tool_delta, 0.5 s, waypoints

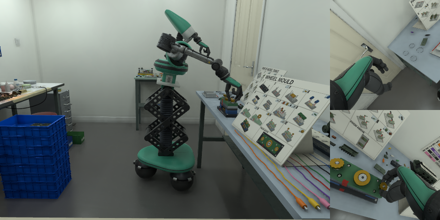R 395 262 1232, 1 100 0, 100 -1 -9, 18, tips 15 30 124, 24 63 125, 6 63 125, -9 40 59, -21 40 53. L 383 39 2193, 2 100 0, -97 1 25, 36, tips 15 -21 124, 24 -72 125, 6 -73 126, -10 -40 66, -21 -39 60. Base. Camera 1164, 0 26 97, 100 -2 0

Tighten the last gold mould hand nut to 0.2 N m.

R500501500501500532485t505535484i497482493m500484493r499502497l500501498 L499500500500500500499t500500500i500500500m500501500r500500499l500500500 B500500500
